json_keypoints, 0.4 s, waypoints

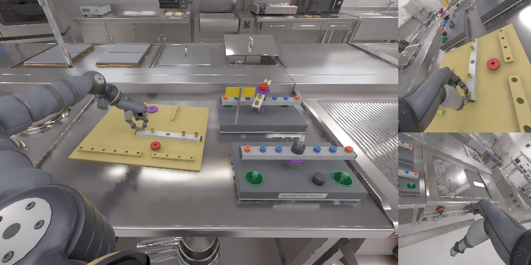R 458 -329 350, 0 0 -100, 100 0 0, 96, tips 15 -12 123, 21 106 124, 4 106 125, -13 107 122, -28 104 102. L 405 616 40, -1 0 -100, -89 45 1, 1, tips 16 -35 123, 16 -57 125, 6 -45 63, -10 -43 56, -22 -42 51. Base. Head 41 39. Camera 114 56 499, 58 51 -64, 66 -75 0
{"right": {"points": [457.8, -329.3, 470.4, 399.8, -329.2, 350.4, 515.8, -329.2, 350.4], "thumb": [14.9, -12.0, 123.1], "index": [21.1, 105.6, 124.2], "middle": [3.9, 106.3, 125.3], "ring": [-12.6, 106.7, 121.6], "little": [-28.1, 104.4, 102.2]}, "left": {"points": [405.9, 615.9, 159.7, 395.8, 620.6, 39.8, 414.4, 611.2, 39.7], "thumb": [16.1, -35.2, 123.3], "index": [16.3, -57.2, 125.0], "middle": [6.5, -44.9, 62.7], "ring": [-10.1, -42.6, 56.0], "little": [-21.9, -41.8, 51.1]}, "base": [0.0, 0.0, 0.000], "head": [0.723, 0.689]}

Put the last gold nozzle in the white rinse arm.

{"right": {"points": [457.2, -328.3, 470.3, 399.2, -328.2, 350.3, 515.2, -328.3, 350.3]}, "left": {"points": [405.4, 615.3, 167.7, 393.5, 621.8, 47.8, 416.7, 610.0, 47.7], "thumb": [16.0, -31.1, 123.5], "index": [15.9, -61.1, 125.3], "middle": [6.4, -45.0, 63.3], "ring": [-9.7, -41.3, 56.8], "little": [-21.2, -41.0, 51.9]}}
